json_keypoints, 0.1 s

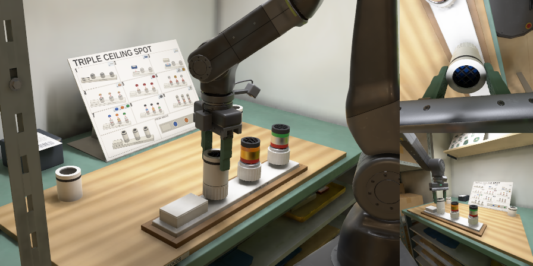R 405 89 133, 0 0 -100, -99 16 0, 55. Base. Camera -293 792 574, 68 -64 -36, -68 -73 1
{"arm": {"points": [404.9, 89.5, 253.1, 441.6, 83.5, 133.1, 367.6, 95.2, 133.2]}, "base": [0.0, 0.0, 0.000]}

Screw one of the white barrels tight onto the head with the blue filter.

{"arm": {"points": [405.2, 88.7, 252.9, 433.5, 67.8, 132.8, 376.1, 109.5, 133.0]}, "base": [-0.2, 0.0, 0.000]}
